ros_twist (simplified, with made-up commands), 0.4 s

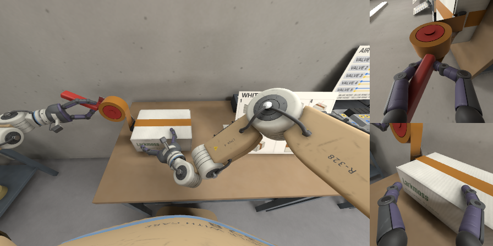R 395 149 111, 73 60 -32, 65 -76 8, 126, tips 0 -71 146, 0 74 145. L 475 434 207, 54 -83 -10, 3 14 -99, 14, tips 0 10 142, 0 -21 149. Base. Head 4 48. Camera 92 10 563, 67 4 -74, 7 -100 0

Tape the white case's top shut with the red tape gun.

right_twist: {linear: {x: 0.000, y: 0.000, z: 0.000}, angular: {x: 0.00, y: 0.00, z: 0.00}}
right_gripper: {position: 0.113}
right_thumb: {thumb_x: 0.000, thumb_y: 0.000, thumb_z: 0.000}
right_index: {index_x: 0.000, index_y: -0.007, index_z: 0.004}
left_twist: {linear: {x: 0.003, y: -0.003, z: -0.056}, angular: {x: 0.02, y: -0.01, z: -0.01}}
left_gripper: {position: 0.000}
left_thumb: {thumb_x: 0.000, thumb_y: 0.003, thumb_z: 0.003}
left_index: {index_x: 0.000, index_y: 0.000, index_z: 0.000}
cmd_vel: {linear: {x: 0.000, y: 0.000}, angular: {z: 0.000}}
head: {pan: 0.00, tilt: 0.00}
